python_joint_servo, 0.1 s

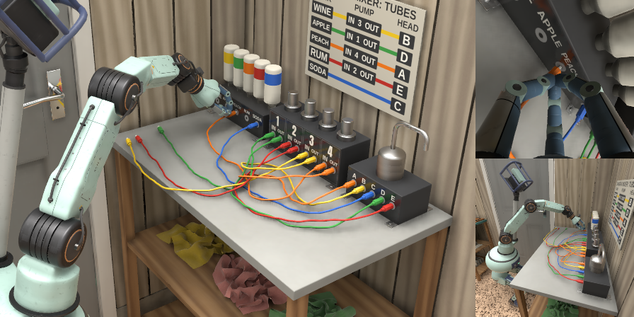R joints -34 24 71 -50 40 121, 683 298 65, 73 0 -68, 33 -87 36, 0, tips 0 -7 147, 5 4 147, -6 3 147. Torso joints 25. Base. Camera -453 -1343 975, 51 71 -48, 82 -58 1
arm.servo_j([-0.588, 0.427, 1.240, -0.869, 0.692, 2.109])
arm.gripper.move(0.000)
arm.move_thumb(0.000, -0.007, 0.147)
arm.move_index(0.005, 0.004, 0.147)
arm.move_middle(-0.006, 0.003, 0.147)
torso.move(0.025)
base.move(0.000, 0.000, 0.000)

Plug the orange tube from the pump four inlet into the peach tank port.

arm.servo_j([-0.600, 0.425, 1.269, -0.954, 0.683, 2.178])
arm.gripper.move(0.011)
arm.move_thumb(0.000, -0.018, 0.147)
arm.move_index(0.015, 0.009, 0.146)
arm.move_middle(-0.015, 0.009, 0.146)
